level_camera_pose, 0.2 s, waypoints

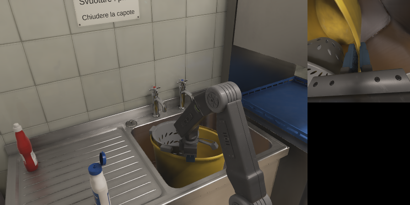R 125 740 822, 3 100 6, -15 6 -99, 8. Camera 1038, -3 48 88, 100 5 0
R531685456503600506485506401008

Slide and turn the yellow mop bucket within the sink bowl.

R529686453502600503483503402000
